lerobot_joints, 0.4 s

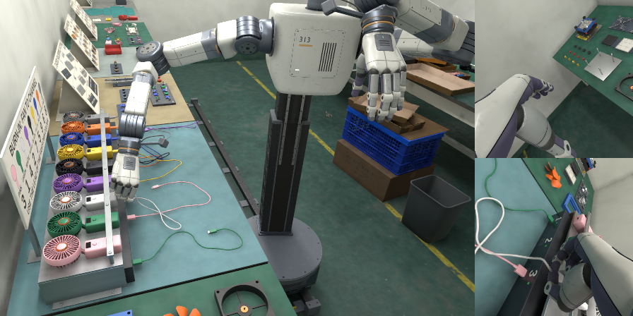R joints -33 70 14 94 63 -31 -19, 439 -589 93, 10 -33 -94, 96 29 0, 0, tips 19 39 105, 20 48 106, 7 45 63, -10 42 56, -22 42 51. L joints 104 12 -74 81 66 -97 64, 606 -12 498, 0 0 -100, -100 0 0, 96, tips 15 12 123, 21 -106 124, 4 -106 125, -13 -107 122, -28 -104 102. Torso joints 792. Base. Camera 1285 -321 791, -84 6 -54, 4 100 5
{"right_j1.pos": -33.2, "right_j2.pos": 69.9, "right_j3.pos": 14.1, "right_j4.pos": 93.8, "right_j5.pos": 62.7, "right_j6.pos": -30.5, "right_j7.pos": -19.0, "right_grip.pos": 0, "right_thumb_x.pos": 18.7, "right_thumb_y.pos": 38.6, "right_thumb_z.pos": 104.8, "right_index_x.pos": 20.3, "right_index_y.pos": 48.1, "right_index_z.pos": 105.7, "right_middle_x.pos": 6.8, "right_middle_y.pos": 44.9, "right_middle_z.pos": 63.0, "right_ring_x.pos": -10.0, "right_ring_y.pos": 42.3, "right_ring_z.pos": 56.1, "right_little_x.pos": -21.7, "right_little_y.pos": 41.6, "right_little_z.pos": 51.2, "left_j1.pos": 103.6, "left_j2.pos": 12.3, "left_j3.pos": -73.8, "left_j4.pos": 81.2, "left_j5.pos": 65.7, "left_j6.pos": -96.5, "left_j7.pos": 64.3, "left_grip.pos": 100, "left_thumb_x.pos": 15.1, "left_thumb_y.pos": 12.0, "left_thumb_z.pos": 123.1, "left_index_x.pos": 21.1, "left_index_y.pos": -105.7, "left_index_z.pos": 124.2, "left_middle_x.pos": 4.0, "left_middle_y.pos": -106.2, "left_middle_z.pos": 125.3, "left_ring_x.pos": -12.5, "left_ring_y.pos": -106.9, "left_ring_z.pos": 121.6, "left_little_x.pos": -28.1, "left_little_y.pos": -104.4, "left_little_z.pos": 102.2, "t1.pos": 792.4, "forward.pos": 0.0, "left.pos": 0.0, "turn_left.pos": 0.0}

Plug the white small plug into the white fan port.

{"right_j1.pos": -33.9, "right_j2.pos": 69.3, "right_j3.pos": 15.2, "right_j4.pos": 95.3, "right_j5.pos": 60.7, "right_j6.pos": -31.6, "right_j7.pos": -17.5, "right_grip.pos": 0, "right_thumb_x.pos": 18.5, "right_thumb_y.pos": 48.0, "right_thumb_z.pos": 100.2, "right_index_x.pos": 21.2, "right_index_y.pos": 39.9, "right_index_z.pos": 100.8, "right_middle_x.pos": 6.8, "right_middle_y.pos": 45.0, "right_middle_z.pos": 63.0, "right_ring_x.pos": -10.1, "right_ring_y.pos": 43.4, "right_ring_z.pos": 55.7, "right_little_x.pos": -21.1, "right_little_y.pos": 40.9, "right_little_z.pos": 51.4, "left_j1.pos": 103.6, "left_j2.pos": 12.5, "left_j3.pos": -73.8, "left_j4.pos": 81.4, "left_j5.pos": 65.7, "left_j6.pos": -96.5, "left_j7.pos": 64.3, "left_grip.pos": 100, "left_thumb_x.pos": 15.1, "left_thumb_y.pos": 12.0, "left_thumb_z.pos": 123.1, "left_index_x.pos": 21.1, "left_index_y.pos": -105.7, "left_index_z.pos": 124.2, "left_middle_x.pos": 4.0, "left_middle_y.pos": -106.2, "left_middle_z.pos": 125.3, "left_ring_x.pos": -12.5, "left_ring_y.pos": -106.9, "left_ring_z.pos": 121.6, "left_little_x.pos": -28.1, "left_little_y.pos": -104.4, "left_little_z.pos": 102.2, "t1.pos": 792.5, "forward.pos": 0.0, "left.pos": 0.0, "turn_left.pos": 0.0}
